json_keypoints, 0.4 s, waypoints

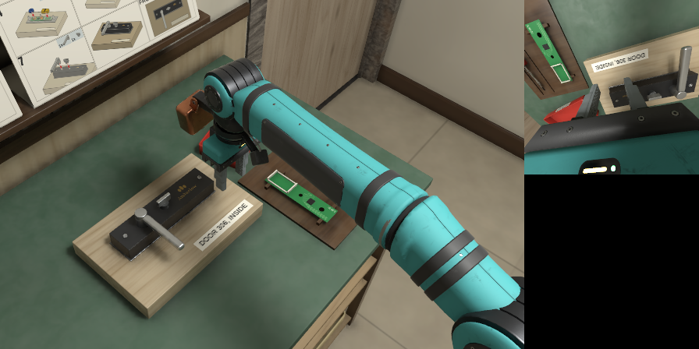R 732 -85 176, 0 -1 -100, -3 100 -1, 44. Base. Camera 249 427 992, 41 -52 -75, -72 -69 8
{"arm": {"points": [732.3, -84.5, 296.0, 732.9, -117.4, 176.3, 731.1, -53.6, 175.7]}, "base": [0.0, 0.0, 0.000]}

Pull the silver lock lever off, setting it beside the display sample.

{"arm": {"points": [821.6, 67.7, 317.2, 823.5, 35.3, 197.3, 819.3, 99.0, 197.0]}}
